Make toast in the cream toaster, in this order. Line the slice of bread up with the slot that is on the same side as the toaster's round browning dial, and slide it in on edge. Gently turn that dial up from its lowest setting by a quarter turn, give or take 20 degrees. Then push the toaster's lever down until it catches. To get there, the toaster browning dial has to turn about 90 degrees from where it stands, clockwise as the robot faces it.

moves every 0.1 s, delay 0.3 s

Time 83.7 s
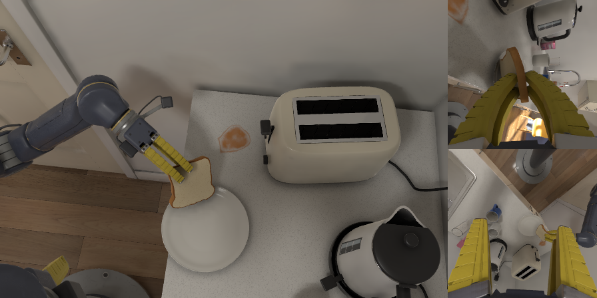C570 R454641244500600500444500583110e507611182 L478720318572542445525410464008e364748340

L529454505518503497500
L529454507518503498500
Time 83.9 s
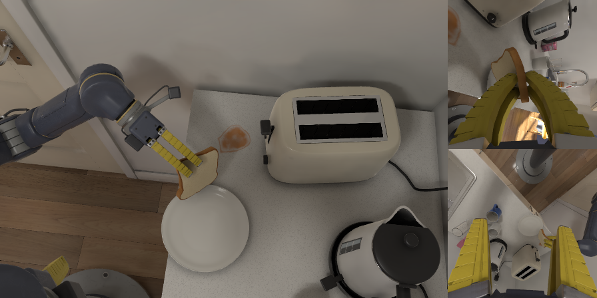C570 R454641244500600500444500583110e507611182 L483712319572548449523415453008e372740347

L529454507519502498500
L529454506519502497500
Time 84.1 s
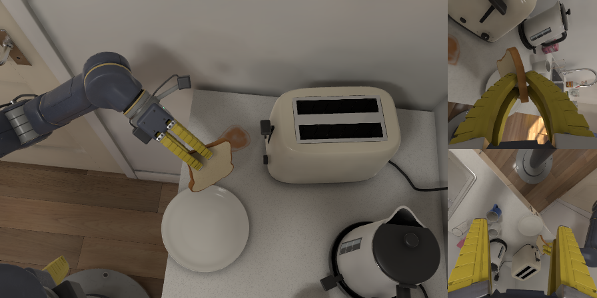C570 R454641244500600500444500583110e507611182 L488705320572551453521419445008e381731352

L529454506519503497500e534446510
L531458507518503497500e531446506
